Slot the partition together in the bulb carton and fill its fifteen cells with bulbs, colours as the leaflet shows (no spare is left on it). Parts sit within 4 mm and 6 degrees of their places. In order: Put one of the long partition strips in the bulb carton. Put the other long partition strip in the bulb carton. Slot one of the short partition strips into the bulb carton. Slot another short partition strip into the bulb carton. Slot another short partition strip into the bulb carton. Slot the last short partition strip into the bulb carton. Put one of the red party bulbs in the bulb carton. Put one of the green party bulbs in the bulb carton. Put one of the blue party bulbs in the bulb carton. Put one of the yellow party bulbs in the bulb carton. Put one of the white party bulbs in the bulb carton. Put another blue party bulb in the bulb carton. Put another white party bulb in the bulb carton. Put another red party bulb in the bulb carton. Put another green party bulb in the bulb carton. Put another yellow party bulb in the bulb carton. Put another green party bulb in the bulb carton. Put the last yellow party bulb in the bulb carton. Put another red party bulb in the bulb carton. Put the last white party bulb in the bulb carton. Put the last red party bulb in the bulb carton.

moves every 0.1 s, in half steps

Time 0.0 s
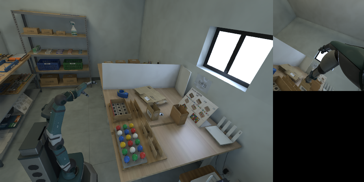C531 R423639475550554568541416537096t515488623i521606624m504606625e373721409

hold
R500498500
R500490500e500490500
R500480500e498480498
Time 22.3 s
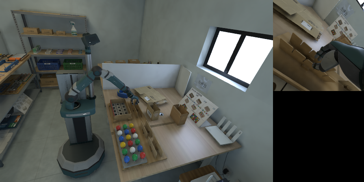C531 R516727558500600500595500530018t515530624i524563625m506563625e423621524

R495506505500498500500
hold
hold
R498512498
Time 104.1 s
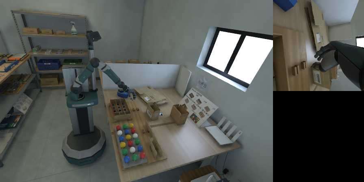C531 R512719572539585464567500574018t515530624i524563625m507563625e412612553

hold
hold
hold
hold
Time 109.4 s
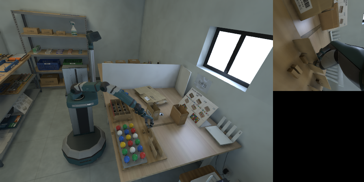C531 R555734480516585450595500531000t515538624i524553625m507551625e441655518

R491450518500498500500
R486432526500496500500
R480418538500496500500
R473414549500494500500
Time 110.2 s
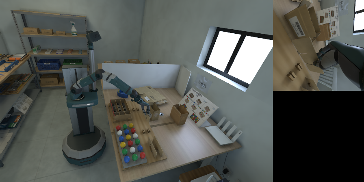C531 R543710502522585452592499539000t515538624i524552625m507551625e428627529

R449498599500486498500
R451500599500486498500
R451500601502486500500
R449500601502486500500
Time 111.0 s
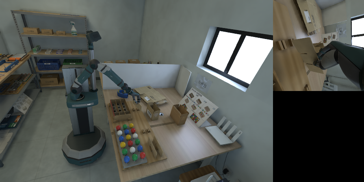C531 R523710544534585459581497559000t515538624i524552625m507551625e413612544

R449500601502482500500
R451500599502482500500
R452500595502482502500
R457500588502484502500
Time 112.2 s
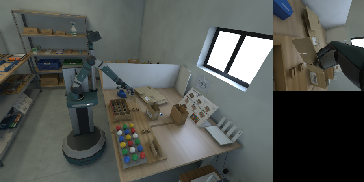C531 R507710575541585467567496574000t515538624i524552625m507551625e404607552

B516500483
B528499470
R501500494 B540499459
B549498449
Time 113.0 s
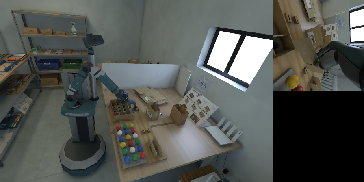C531 R514710498531585457585496553000t515538624i524552625m507551625e408607504

B567496430
R499498498 B563496432
B558496438
B551497446
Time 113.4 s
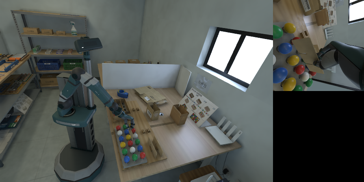C531 R505710441522585452594496535000t515538624i524552625m507551625e403607469

B542498457
R500500503 B532499468
B520499479
R501500504
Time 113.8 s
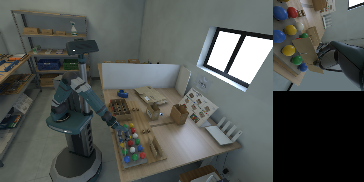C531 R497710414517585450597496525000t515538624i524552625m507551625e397607451

B503499501
B505499509
B510499516
B515500525
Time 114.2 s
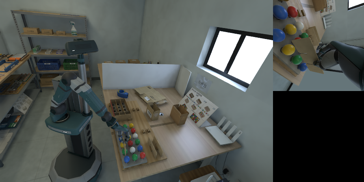C531 R497710414518585450596496527000t515538624i524552625m507551625e397607450

R500500503 B519500534
B523500541
B527501548
R500498500 B531501556
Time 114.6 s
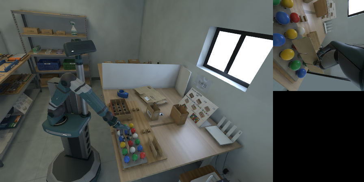C531 R501710420523585453593496537000t515538624i524552625m507551625e398607444

Ri499496498 B534502562
R501500502500500500500 B537502567
B540503572
B543503577
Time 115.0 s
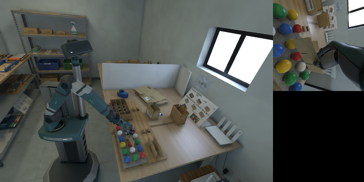C531 R507710431531585458584496554000t515539624i524552625m507552625e401607437

B545504580
B547504583
B548504584
B550505585
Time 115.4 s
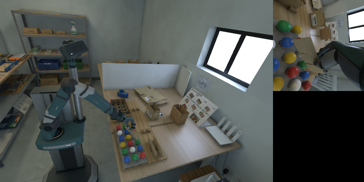C531 R512710447540585466569496572000t515539624i524553625m507552625e407607428

B551505588
B551505587
B551505585
R498500502 B551505585
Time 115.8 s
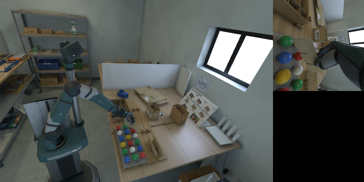C531 R512710465548585478549496587000t515539624i524553625m507552625e416607420

B551505584
B549505581
B548504578
Rt502512496 B546504575
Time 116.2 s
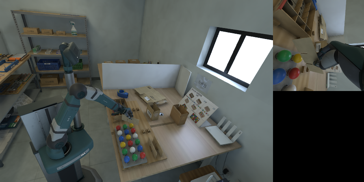C531 R508710482552585490526496597000t515539624i524553625m507552625e426607414

B544504573
B542504569
B539503563
B536503558
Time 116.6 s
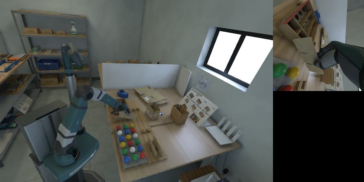C531 R501710495553585501505496600000t516539624i524553625m507552625e436607411

R500500500 B532503553
B529503547
B525502540
R501498498 B521502532
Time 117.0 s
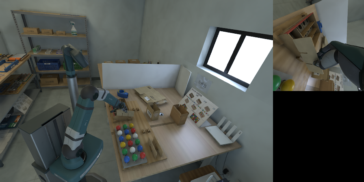C531 R495710503552585509489496599000t516539624i524553625m507552625e443607410

B517502525
B513502519
R500500500 B508501513
R501500499 B504501507
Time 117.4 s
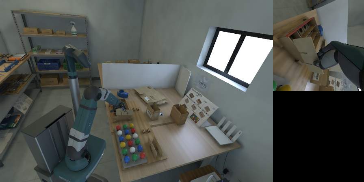C531 R493710506551585512483496599000t516539624i524553625m507552625e447607410

hold
hold
hold
R499500501 B500500500
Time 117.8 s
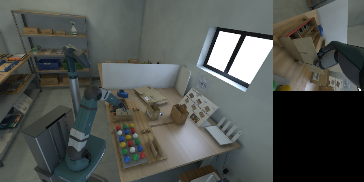C531 R493710506551585512483496598000t516539624i524553625m507552625e447607410

R494500516500498500500
R486502533499494499500
R477502555497488497500
R469502572497486497500
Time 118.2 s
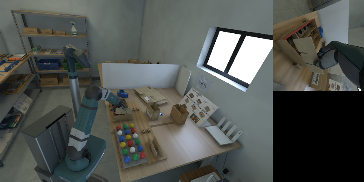C531 R491710512551585514479497598000t516539624i524553625m507552625e447609414

R465504582496484496500
R464504583496484496500
R462504582496484496500
R465502576497486497500
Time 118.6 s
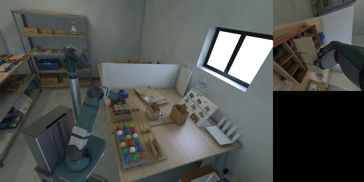C531 R484711530552584516468501595000t516539624i524553625m507552625e447616424

R470502562499490499500
R479502543499494499500
R488500522
hold
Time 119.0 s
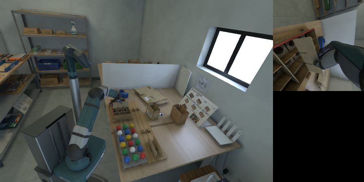C531 R479712539552584518463503593000t516539624i524553625m507552625e446621430

hold
Rt500512496i498495499
hold
R500502500
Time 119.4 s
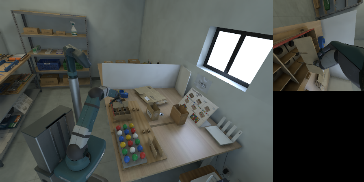C531 R479712540552584518463503593000t516539624i524553626m507552625e446621430

R503506500501500499500
R503514500
R501518499
R499518499
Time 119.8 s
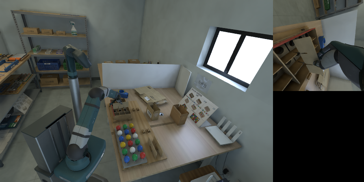C531 R480714540552583518463503593000t515539624i524553626m507552625e446622431

R499516499
R500510500
hold
hold
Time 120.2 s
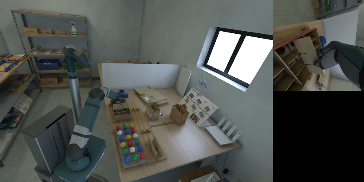C531 R480716540552583519463503593000t515539624i524553626m507552625e446623432

R501502499
hold
R500500500
R499498499501502501500
R499496499503504503500
